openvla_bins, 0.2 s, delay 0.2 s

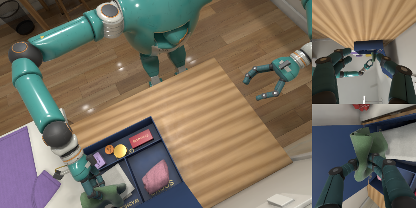R -183 282 611, 37 85 38, -20 -32 93, 5, tips 0 -13 146, 12 8 148, -12 9 147. L 360 -57 702, -69 56 46, 34 81 -47, 59, tips 0 39 145, 12 -38 147, -12 -37 147. Base. Camera 852, -9 -38 -92

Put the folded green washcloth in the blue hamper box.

128 128 128 128 128 128 0 128 128 128 128 128 128 128 128 128 128 128 128 128 128 128 121 128 128 128 128 128 128 128 128 128 128 128 128
